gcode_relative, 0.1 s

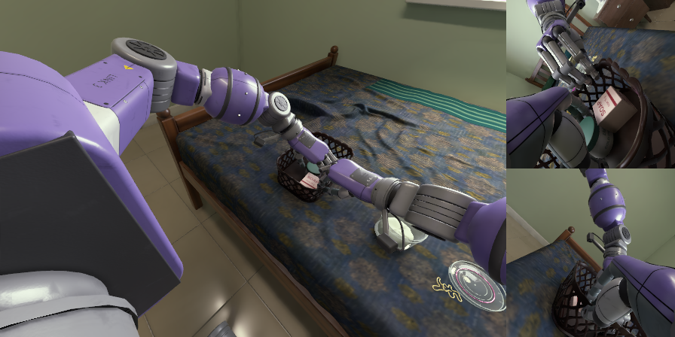R 562 164 74, 21 44 -87, 0 89 45, 0, tips 15 38 124, 21 52 126, 4 53 124, -13 55 122. L 628 232 36, 36 -12 -92, -6 99 -15, 65, tips 15 -7 124, 21 -87 125, 4 -87 125, -12 -88 122. Camera 220 59 460, 47 51 -72, 74 -68 0

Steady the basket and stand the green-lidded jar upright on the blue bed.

T2 G91 G1 X0.0 Y0.0 Z0.0 A0.0 B0.0 C0.0 S58.3
T2 M100 (thumb) 0.0 -5.0 0.0
T2 M100 (index) 0.0 4.0 0.0
T2 M100 (middle) 0.0 4.7 -0.1
T2 M100 (ring) 0.0 5.5 0.0
